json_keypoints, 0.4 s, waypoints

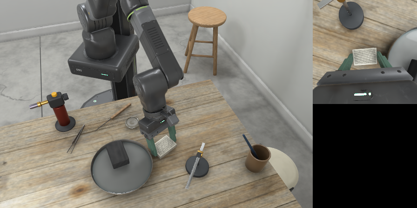R 523 420 18, 16 24 -96, 83 -55 0, 71. Camera 991 525 709, -67 -18 -72, -26 97 0
{"arm": {"points": [503.5, 391.4, 132.8, 484.9, 445.5, 17.9, 561.0, 395.0, 18.1]}}

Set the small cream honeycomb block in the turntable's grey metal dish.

{"arm": {"points": [500.8, 394.4, 149.5, 483.8, 447.5, 34.6, 556.6, 399.2, 34.7]}}
